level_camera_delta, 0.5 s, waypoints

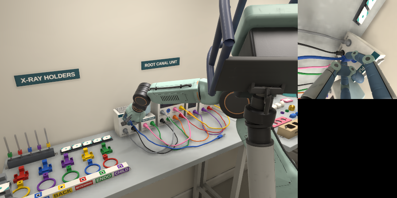R -97 461 881, -29 78 55, -37 -62 69, 20, tips 0 28 102, 11 -4 143, -13 -3 143. Base. Camera 553, -1 36 93, 100 2 0

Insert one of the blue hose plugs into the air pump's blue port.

R494501509500500500485t500500500i481502491m520502491 B500500500
